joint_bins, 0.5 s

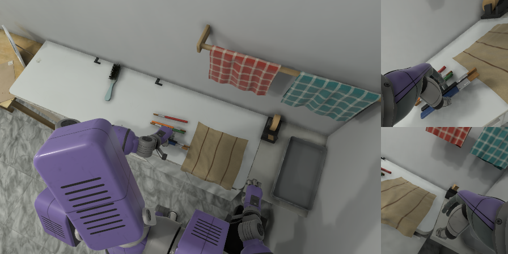R joints -34 52 12 136 8 -31 53, 315 -279 882, 26 16 -95, 97 -1 26, 42, tips 15 18 125, 21 75 125, 4 75 125, -13 76 122. L joints 75 52 -98 123 14 -68 87, 405 134 844, 1 0 -100, -100 8 -1, 20, tips 15 -29 124, 21 -64 125, 4 -63 125, -12 -62 122. Torso joints 485. Base. Camera 144 -190 1965, 30 21 -93, 39 -92 -8

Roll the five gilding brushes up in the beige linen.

128 128 128 128 128 128 128 113 128 128 128 128 128 128 128 128 128 128 128 128 125 87 130 123 127 95 137 12 128 128 128 128 128 128 128 128 128 128 128 128 128 128 128 128
